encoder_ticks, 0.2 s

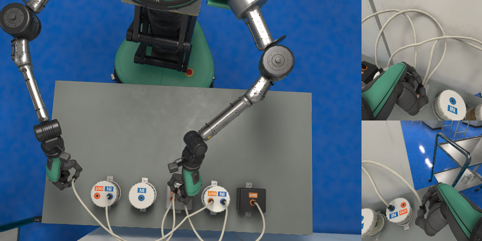R joints 89 35 -88 67 71 -48 80, 709 -144 190, 14 56 -82, 88 -46 -16, 3, tips 18 34 107, 19 58 108, 7 45 63, -10 43 56, -22 42 51. L joints 93 42 -98 82 51 -49 118, 696 174 184, 38 -52 -77, -71 -70 12, 1, tips 19 -35 105, 18 -58 108, 7 -45 62, -10 -43 56, -22 -42 51. Torso joints 282. Base. Camera 657 169 1474, -15 -1 -99, -19 98 2
3062,2444,1048,2807,2860,1505,2954,3,18,34,107,19,58,108,7,45,63,-10,43,56,-22,42,51,3105,2525,934,2979,2624,1495,3394,1,19,-35,105,18,-58,108,7,-45,62,-10,-43,56,-22,-42,51,282,0,0,2048

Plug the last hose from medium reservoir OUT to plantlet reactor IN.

3023,2395,1042,2764,2763,1625,3048,0,21,56,91,23,37,93,7,45,62,-10,43,56,-22,42,51,3067,2430,930,2923,2485,1510,3512,0,20,-56,92,24,-37,93,7,-45,62,-10,-43,55,-21,-41,50,283,0,0,2048
